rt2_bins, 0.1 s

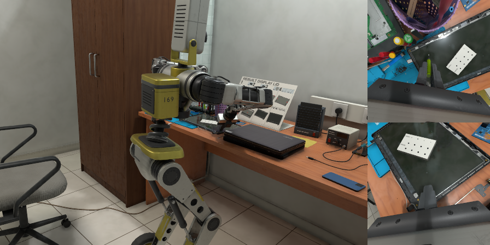R 427 200 772, 13 63 -77, 98 -21 -1, 0. L 477 465 867, 14 -3 -99, -42 -91 -3, 10. Base. Camera -632 -1185 1320, 48 83 -29, 87 -49 4

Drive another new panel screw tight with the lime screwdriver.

0 128 128 128 128 128 128 255 132 136 128 126 128 138 255 128 128 128
